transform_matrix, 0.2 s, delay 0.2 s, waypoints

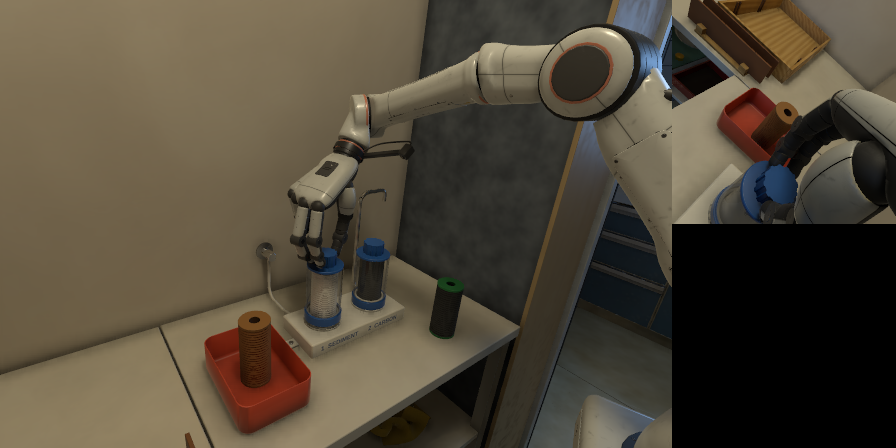R 660 -68 996, -2 0 -100, 12 99 0, 35, tips 21 38 176, 34 95 178, 10 95 178, -15 61 79, -31 60 72. Base. Camera 271 488 1326, 51 -78 -37, -82 -57 6
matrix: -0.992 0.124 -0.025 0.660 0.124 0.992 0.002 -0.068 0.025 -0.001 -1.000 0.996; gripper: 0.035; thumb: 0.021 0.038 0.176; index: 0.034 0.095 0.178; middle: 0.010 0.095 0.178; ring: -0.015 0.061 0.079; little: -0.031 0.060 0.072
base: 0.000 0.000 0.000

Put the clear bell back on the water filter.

matrix: -0.659 0.752 -0.009 0.660 0.752 0.659 0.006 -0.068 0.011 -0.003 -1.000 0.995; gripper: 0.021; thumb: 0.023 0.061 0.170; index: 0.032 0.081 0.174; middle: 0.009 0.084 0.174; ring: -0.015 0.062 0.079; little: -0.030 0.059 0.072
